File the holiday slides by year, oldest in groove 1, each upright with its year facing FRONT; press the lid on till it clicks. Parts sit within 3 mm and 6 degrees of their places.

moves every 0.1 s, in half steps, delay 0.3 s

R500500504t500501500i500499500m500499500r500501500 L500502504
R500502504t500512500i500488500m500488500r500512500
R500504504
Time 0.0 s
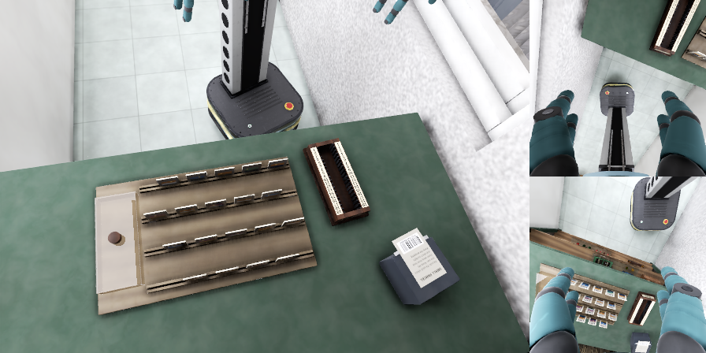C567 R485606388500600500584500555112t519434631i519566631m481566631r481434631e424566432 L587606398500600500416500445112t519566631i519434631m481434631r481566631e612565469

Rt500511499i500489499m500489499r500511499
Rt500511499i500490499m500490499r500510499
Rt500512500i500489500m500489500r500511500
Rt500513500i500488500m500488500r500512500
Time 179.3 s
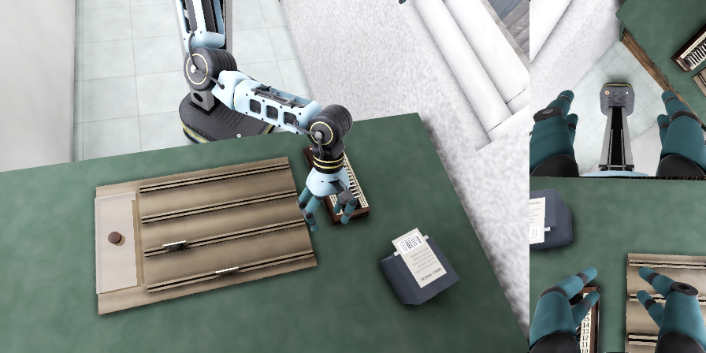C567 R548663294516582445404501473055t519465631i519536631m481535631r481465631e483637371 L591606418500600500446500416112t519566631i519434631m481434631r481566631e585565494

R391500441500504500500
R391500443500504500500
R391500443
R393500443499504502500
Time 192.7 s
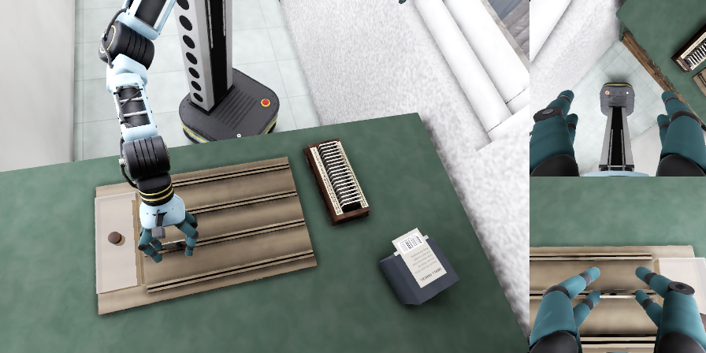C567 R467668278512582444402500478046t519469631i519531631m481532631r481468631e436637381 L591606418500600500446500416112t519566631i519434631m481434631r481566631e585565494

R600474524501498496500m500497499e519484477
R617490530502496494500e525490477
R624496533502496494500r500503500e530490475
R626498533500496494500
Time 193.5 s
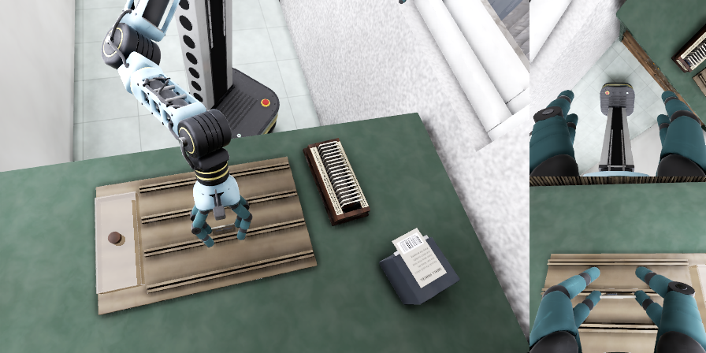C567 R497657285516582445403503477046t519469631i519531631m481532631r481468631e441632374 L591606418500600500446500416112t519566631i519434631m481434631r481566631e585565494

R628500534
R628500534500496494500
R628500534500496494500r500504499
R630498533501496492500
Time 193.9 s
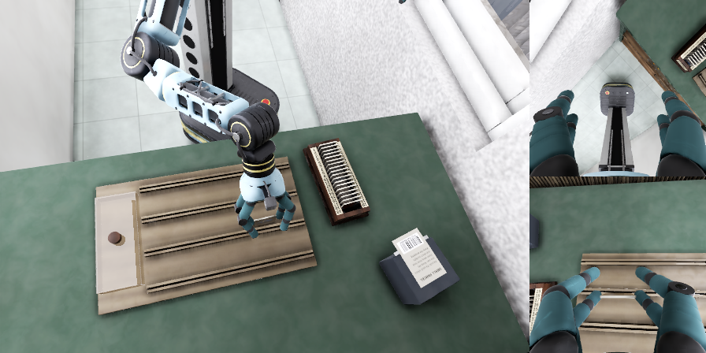C567 R519657290519582446403506475046t519469631i519531631m481532631r481469631e452632370 L591606418500600500446500416112t519566631i519434631m481434631r481566631e585565494

R629498532
R629498532500496494500
R626498533500496494500
R616498532500496494500
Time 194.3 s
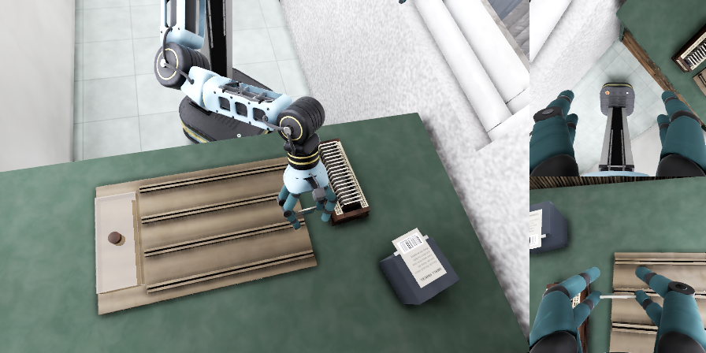C567 R542657295522582447404509474046t519469631i519531631m481532631r481469631e468634368 L591606418500600500446500416112t519566631i519434631m481434631r481566631e585565494

R600498529m500495499
R577500523499496496500
R555504517
R532510511
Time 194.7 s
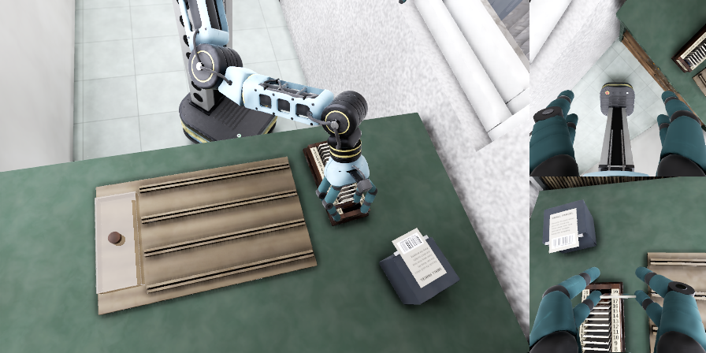C567 R563657300525582448405512473046t519469631i519531631m481532631r481469631e486634370 L591606418500600500446500416112t519566631i519434631m481434631r481566631e585565494

R514512507
R504510506
R501506504
Rr500505500
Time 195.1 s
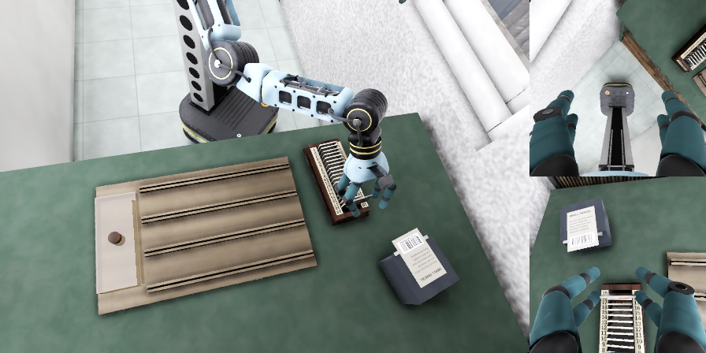C567 R572658302527581449405513471046t519469631i519531631m481531631r481468631e495632372 L591606418500600500446500416112t519566631i519434631m481434631r481566631e585565494

hold
hold
R499518504r500505499
R499534504e497502501
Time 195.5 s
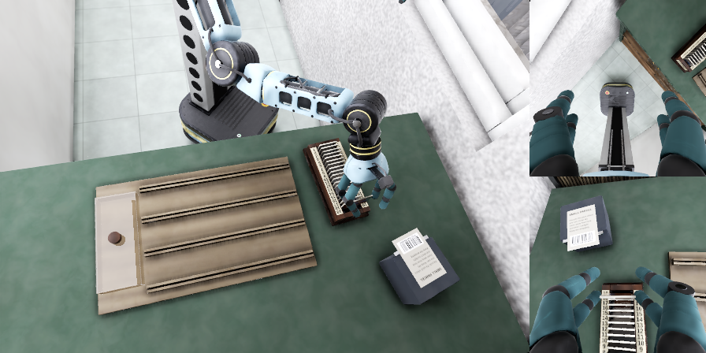C567 R573659302527581449405514471046t519469631i519531631m481531631r481468631e495632372 L591606418500600500446500416112t519566631i519434631m481434631r481566631e585565494

R499538504
R497530501r500505499
R496520501
R493512502
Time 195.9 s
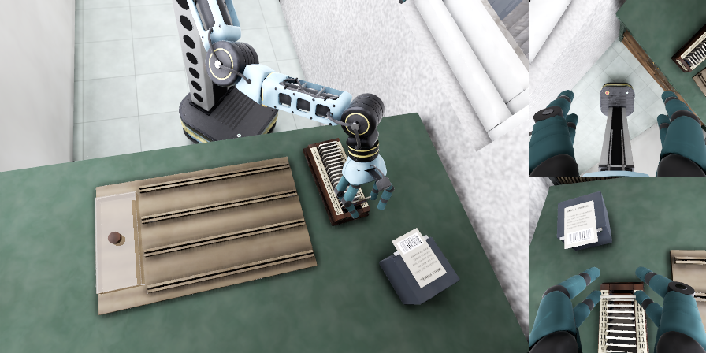C567 R573662303527581449405514471046t519469631i519531631m481531631r481469631e495633373 L591606418500600500446500416112t519566631i519434631m481434631r481566631e585565494

R491506501
R491504501m500495500r500505499
R496508501499502502500
R499512502498502506500
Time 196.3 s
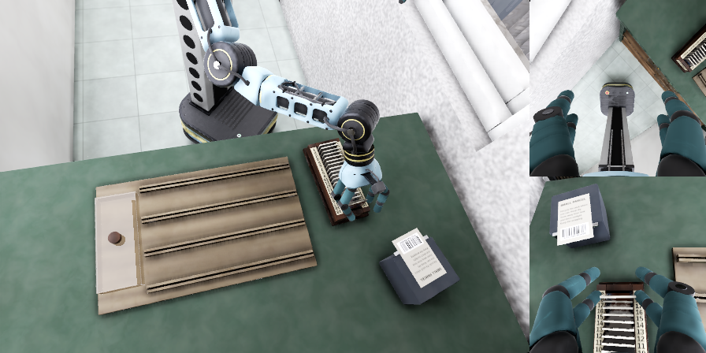C567 R572666302527581449405514471046t519469631i519531631m481531631r481469631e494634373 L591606418500600500446500416112t519566631i519434631m481434631r481566631e585565494

R507520505495500513500r500506499
R512524508493500519500t500497500i500503500m500499500r500503500
R512526508493500519500m500500499r500502500
R508522507495500515500t500495500i500505500m500503500r500500499
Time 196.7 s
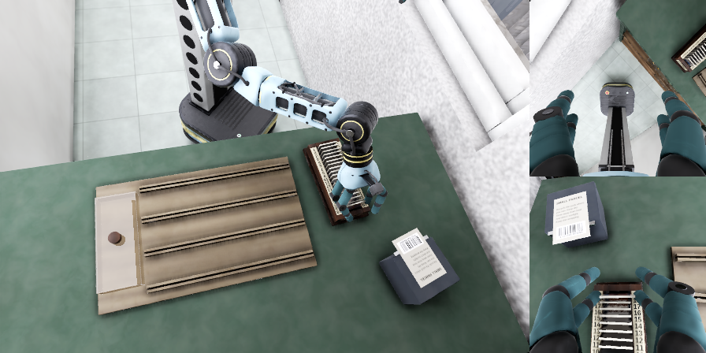C567 R572667302526581448405512472046t519469631i519531631m481531631r481468631e494634373 L591606418500600500446500416112t519566631i519434631m481434631r481566631e585565494

R504514506r500499500
Rm500503500r500498500
Rm500503500r500497500
Rr500497500
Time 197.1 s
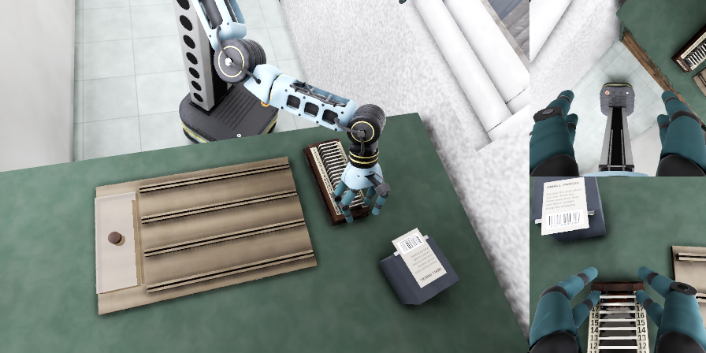C567 R573672303517582445404501471054t519465631i519535631m481533631r481468631e499632374 L591606418500600500446500416112t519566631i519434631m481434631r481566631e585565494

Rr500497500
hold
hold
R499494502t500488500i500512500m500512500r500488500
R499486502t500477500i500524500m500524500r500476500
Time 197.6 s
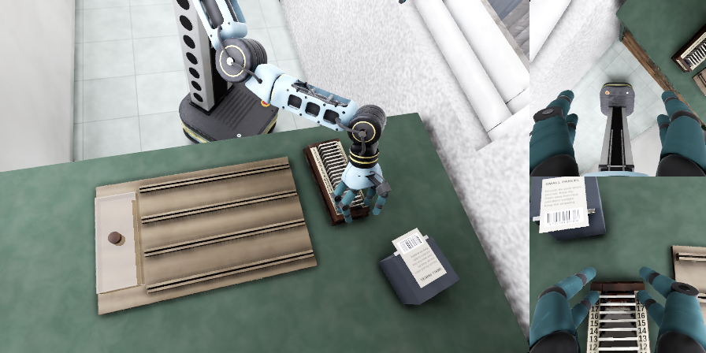C567 R574672303517582445404500471057t519463631i519536631m481536631r481464631e500632375 L591606418500600500446500416112t519566631i519434631m481434631r481566631e585565494

R497470503t500478500i500523500m500523500r500477500
R489456502
R465452498502500501500m500507499
R434460494506502502500
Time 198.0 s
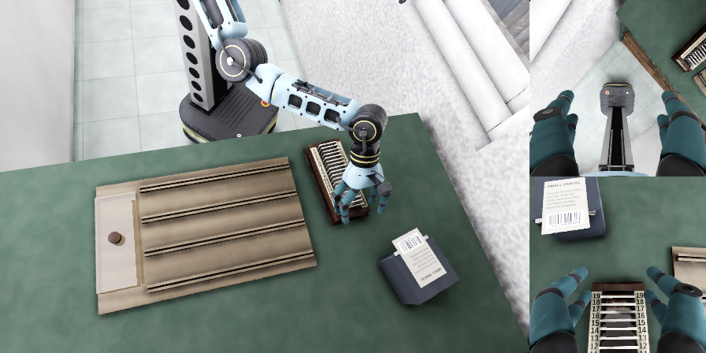C567 R574671303517582445404500471088t519447632i519551632m481550632r481449632e500632375 L591606418500600500446500416112t519566631i519434631m481434631r481566631e585565494

R404484490508502503500
R384506485508502503500
R372514483509502503500e398514481
R366510483509502503500e396504483
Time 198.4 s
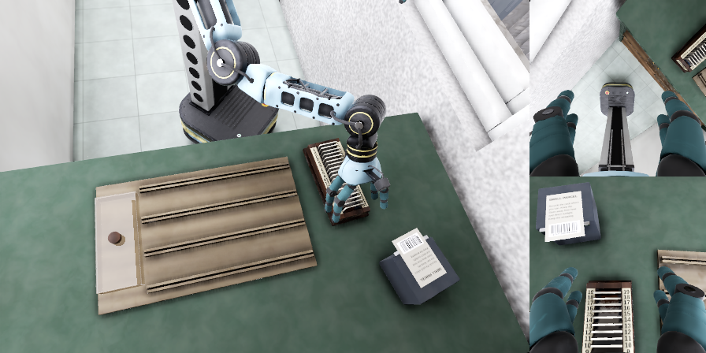C567 R567663302516583446404500472106t519439631i519561631m481561631r481439631e495632372 L591606418500600500446500416112t519566631i519434631m481434631r481566631e585565494

R365504485509502503500e397496485
R365502485509502503500
R365502485511504504500
R364502482511504504500
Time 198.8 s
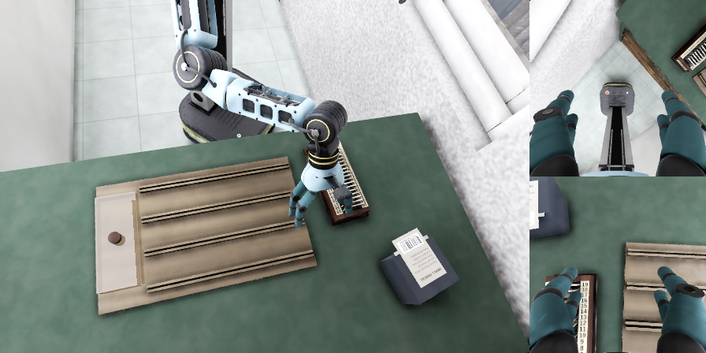C567 R545665299515586450404501473106t519439631i519561631m481561631r481439631e478635369 L591606418500600500446500416112t519566631i519434631m481434631r481566631e585565494

R364502482511502504500
R364500482509502503500
R365500485509502505500
R365500485509504505500
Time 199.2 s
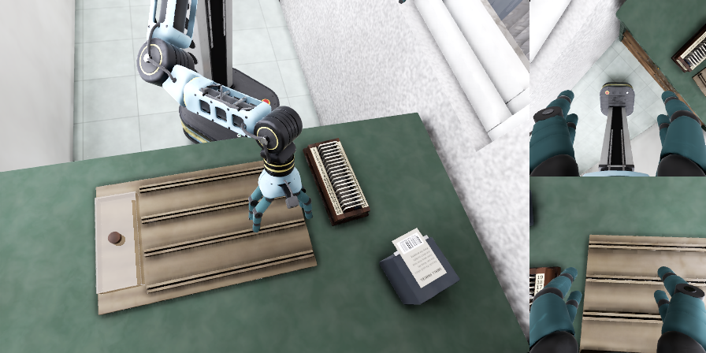C567 R522665296513589455403501474106t519439631i519561631m481561631r481439631e460634369 L591606418500600500446500416112t519566631i519434631m481434631r481566631e585565494

R365502485509504503500
R365502485509504503500
R365502485509502503500
R364502484511502506500
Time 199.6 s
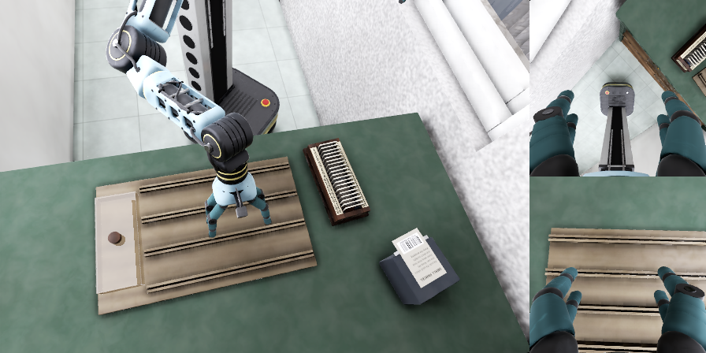C567 R499665293511591460403501475106t519439631i519561631m481561631r481439631e445631372 L591606418500600500446500416112t519566631i519434631m481434631r481566631e585565494

R364502484511502506500
R364502484509504505500
R365502487509504505500
R367504487509504505500e482474498
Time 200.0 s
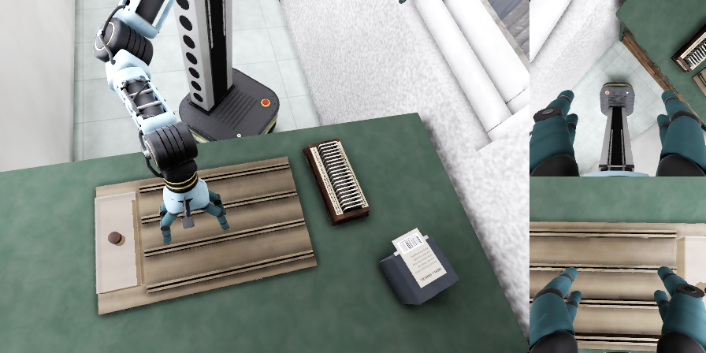C567 R475665289510593466403501476106t519439631i519561631m481561631r481439631e437630376 L591606418500600500446500416112t519566631i519434631m481434631r481566631e585565494

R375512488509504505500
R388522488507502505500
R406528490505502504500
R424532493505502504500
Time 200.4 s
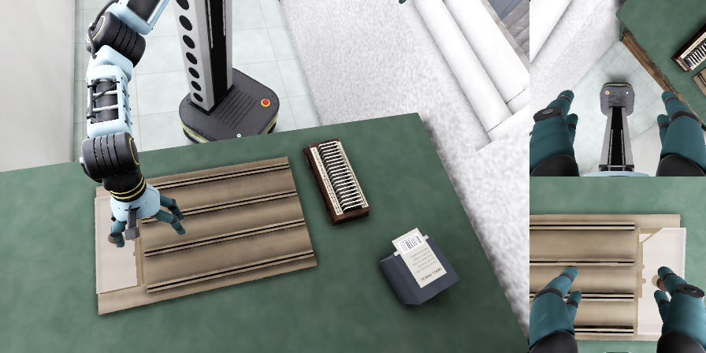C567 R452666287508595471403501477106t519439631i519561631m481561631r481439631e434628377 L591606418500600500446500416112t519566631i519434631m481434631r481566631e585565494

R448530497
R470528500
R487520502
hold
